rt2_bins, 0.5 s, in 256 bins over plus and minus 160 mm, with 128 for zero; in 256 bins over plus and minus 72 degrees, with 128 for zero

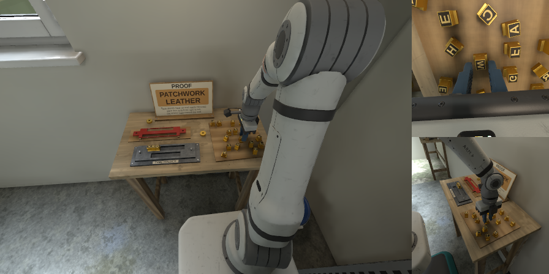R 472 -84 846, 0 0 -100, 100 1 0, 24. Camera 1 141 1419, 64 -7 -76, -11 -99 0

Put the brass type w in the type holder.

0 128 128 120 128 128 128 199
